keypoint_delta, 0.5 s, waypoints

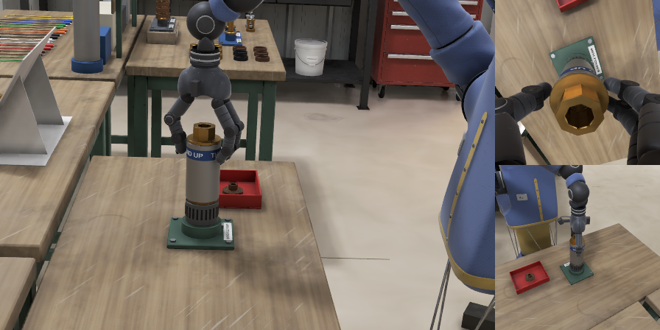R -67 550 1620, 0 100 0, 93 0 -37, 74, tips 0 -49 176, 15 48 178, -15 47 178. Camera 750, 2 34 94, 100 -5 0

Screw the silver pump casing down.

R501500499516499408482500590i500500500
